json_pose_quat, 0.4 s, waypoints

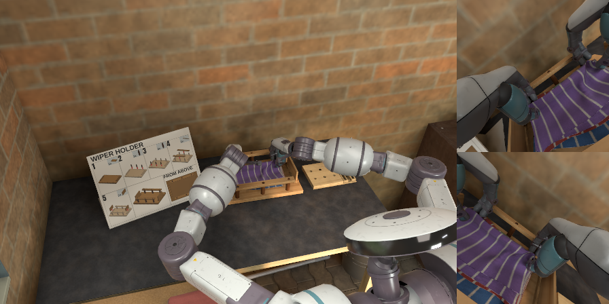R 963 -110 74, 25 1 -97, 97 1 25, 21, tips 22 37 153, 29 79 154, 6 79 155. L 988 81 76, 24 -5 -97, -93 26 -24, 21, tips 21 -37 153, 30 -79 155, 6 -79 155. Base. Camera -265 565 1261, 73 -26 -63, -35 -94 -1
{"right": {"position": [0.963, -0.110, 0.074], "rotation": [0.087, 0.697, 0.706, 0.091], "gripper": 0.021, "thumb": [0.022, 0.037, 0.153], "index": [0.029, 0.079, 0.154], "middle": [0.006, 0.079, 0.155]}, "left": {"position": [0.988, 0.081, 0.076], "rotation": [0.081, -0.600, 0.791, -0.092], "gripper": 0.021, "thumb": [0.021, -0.037, 0.153], "index": [0.030, -0.079, 0.155], "middle": [0.006, -0.079, 0.155]}, "base": [0.000, 0.000, 0.000]}

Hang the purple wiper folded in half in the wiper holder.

{"right": {"position": [0.962, -0.109, 0.080], "thumb": [0.021, 0.037, 0.153], "index": [0.030, 0.079, 0.154], "middle": [0.006, 0.079, 0.154]}, "left": {"position": [0.986, 0.081, 0.083], "gripper": 0.022}}
